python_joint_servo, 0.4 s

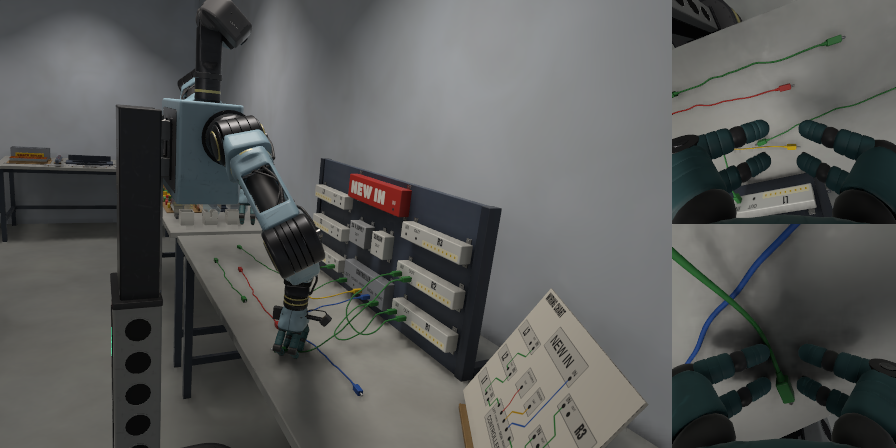R joints 14 59 -74 119 32 -67 -165, 233 -208 -5, -2 1 -100, -61 -79 0, 24, tips 19 -20 109, 19 20 109, -19 20 109, -19 -20 109. L joints -6 120 -38 130 89 -36 -75, 284 407 172, 2 -1 -100, 29 96 -1, 24, tips 19 20 109, 19 -20 109, -19 -20 109, -19 20 109. Torso joints 806. Base. Camera -184 -1214 589, 44 87 -22, 90 -43 9
right.servo_j([0.247, 1.023, -1.285, 2.080, 0.554, -1.168, -2.885])
right.gripper.move(0.024)
right.move_thumb(0.019, -0.020, 0.109)
right.move_index(0.019, 0.020, 0.109)
right.move_middle(-0.019, 0.020, 0.109)
right.move_ring(-0.019, -0.020, 0.109)
left.servo_j([-0.103, 2.101, -0.669, 2.274, 1.546, -0.628, -1.311])
left.gripper.move(0.024)
left.move_thumb(0.019, 0.020, 0.109)
left.move_index(0.019, -0.020, 0.109)
left.move_middle(-0.019, -0.020, 0.109)
left.move_ring(-0.019, 0.020, 0.109)
torso.move(0.806)
base.move(0.000, 0.000, 0.000)

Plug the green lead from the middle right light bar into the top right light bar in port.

right.servo_j([0.245, 1.021, -1.286, 2.074, 0.549, -1.162, -2.885])
right.gripper.move(0.018)
right.move_thumb(0.019, -0.015, 0.109)
right.move_index(0.019, 0.015, 0.109)
right.move_middle(-0.019, 0.015, 0.109)
right.move_ring(-0.019, -0.015, 0.109)
left.move_index(0.019, -0.021, 0.109)
left.move_middle(-0.019, -0.021, 0.109)
left.move_ring(-0.019, 0.021, 0.109)
